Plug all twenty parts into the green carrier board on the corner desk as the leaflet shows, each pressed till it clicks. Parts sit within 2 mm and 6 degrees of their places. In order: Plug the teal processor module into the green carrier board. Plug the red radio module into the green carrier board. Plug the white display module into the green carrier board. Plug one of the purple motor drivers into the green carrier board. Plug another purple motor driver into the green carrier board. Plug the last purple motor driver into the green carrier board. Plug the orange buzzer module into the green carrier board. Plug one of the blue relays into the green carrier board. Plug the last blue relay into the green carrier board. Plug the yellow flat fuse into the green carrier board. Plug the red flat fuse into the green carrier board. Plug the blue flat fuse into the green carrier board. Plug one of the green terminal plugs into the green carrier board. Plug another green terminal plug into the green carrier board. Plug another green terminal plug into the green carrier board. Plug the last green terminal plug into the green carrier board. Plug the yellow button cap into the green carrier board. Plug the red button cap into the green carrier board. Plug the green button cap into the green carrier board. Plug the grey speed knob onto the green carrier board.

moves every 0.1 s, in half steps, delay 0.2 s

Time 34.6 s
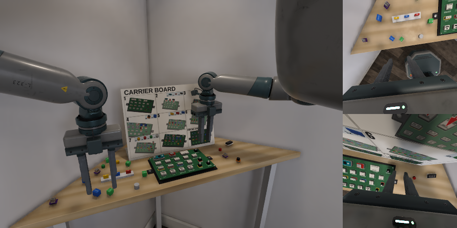C519 R540595444499600500594500534028e613526402 L453588356500600500593500536053e401484299

R609498545499622498500
R601506541500616500500
R592514539502608499500e532514483
R572524529502588499500
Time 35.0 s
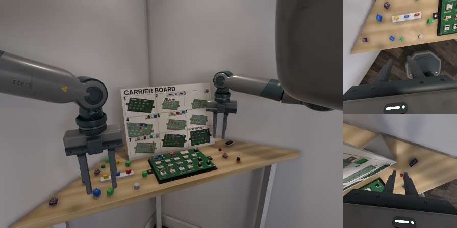C519 R558595452500600499593500464028e623530399 L453588356500600500593500536053e401484299

R551526521502564499500
R531522512502538499500
R516512505
R506504501500506500500
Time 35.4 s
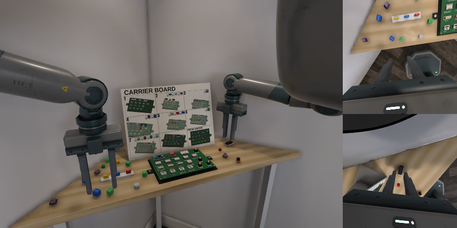C519 R569599457500600500565500424028e628533396 L453588356500600500593500536053e401484299

hold
R502498499
hold
hold
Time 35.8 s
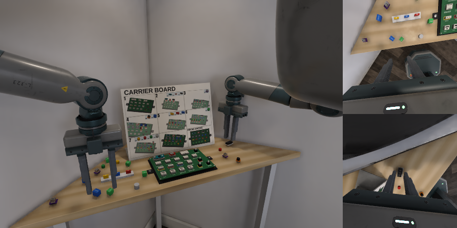C519 R570600458500600500561500421028e628533395 L453588356500600500593500536053e401484299

R502500499
R502504499
R502514499500502500500
R500524497
R500528497
R502526499500502500500
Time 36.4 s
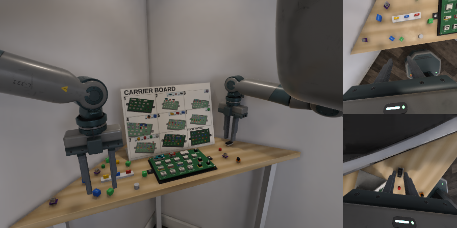C519 R570602458500600499561500420028e628534395 L453588356500600500593500536053e401484299

R502516499
hold
hold
R502498499503500500472
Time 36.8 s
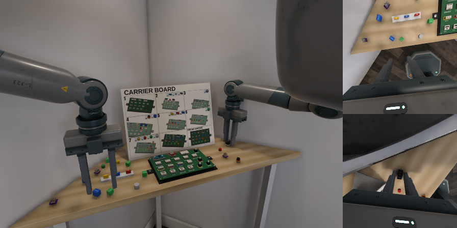C519 R570606458500600499560499420028e627535394 L453588356500600500593500536053e401484299

hold
hold
hold
hold
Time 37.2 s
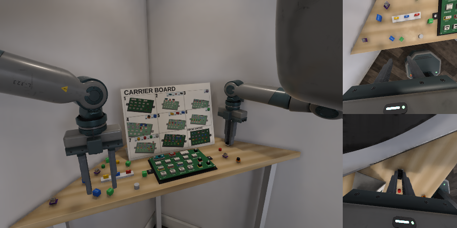C519 R570606458500600500560500420015e627535394 L453588356500600500593500536053e401484299

hold
R498482497
R490462493500502500500
R468436484500506500500
R444424472498508501500
R409434459498512501500e442496509
